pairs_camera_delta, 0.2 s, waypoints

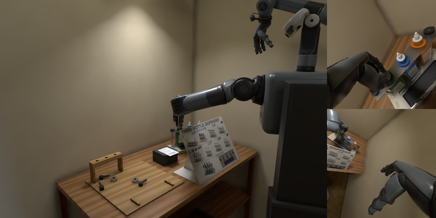R 539 -323 1207, 36 93 3, -11 1 99, 96, tips 17 -13 122, 29 106 123, 6 107 125, -18 107 121. L 111 117 1588, -1 98 22, 14 22 -97, 26, tips 24 -25 124, 26 -70 125, 6 -64 124, -14 -43 56. Base. Camera 653, -1 -97 -23

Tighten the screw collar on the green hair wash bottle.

R: position x=+1 y=+1 z=+2 rotation rx=-0.1 ry=+0.0 rz=+0.0 thumb thumb_x=+0 thumb_y=+0 thumb_z=+0 index index_x=+0 index_y=+0 index_z=+0 middle middle_x=+0 middle_y=+0 middle_z=+0 ring ring_x=+0 ring_y=+0 ring_z=+0 | L: position x=+3 y=+0 z=+3 rotation rx=+0.2 ry=+0.8 rz=-0.1 grip=+1 thumb thumb_x=+0 thumb_y=+1 thumb_z=+0 index index_x=+0 index_y=-1 index_z=+0 middle middle_x=+0 middle_y=-2 middle_z=+0 ring ring_x=+0 ring_y=+0 ring_z=+0 | base forward=+0 left=+0 turn_left=+0.0
